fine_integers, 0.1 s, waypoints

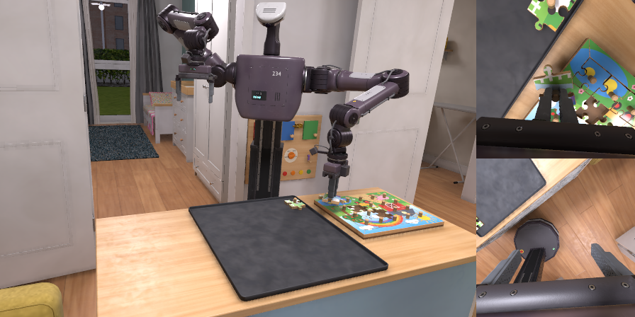R 367 -248 384, 0 0 -100, 0 -100 0, 110. L 419 282 86, 0 0 -100, -88 48 0, 11. Base. Camera 1642 121 547, -95 -14 -28, -16 99 5
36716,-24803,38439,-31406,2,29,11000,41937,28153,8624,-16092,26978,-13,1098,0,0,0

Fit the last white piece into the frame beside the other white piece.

36757,-24900,38392,-31411,8,17,11000,41350,34267,8551,-12437,28858,-12,0,-32,12,14
